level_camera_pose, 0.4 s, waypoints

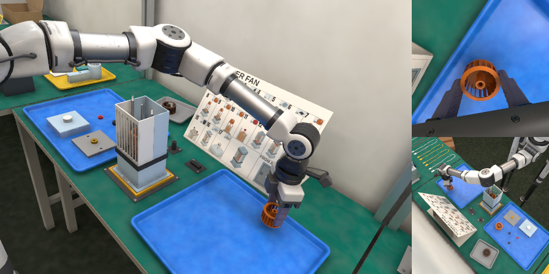R 252 549 511, 1 100 0, 6 0 -100, 56. Base. Camera 607, 7 56 83, 99 -13 0
R563637378501600500506500400056 B500500500

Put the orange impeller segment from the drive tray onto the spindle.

R555602381501600500506500400053
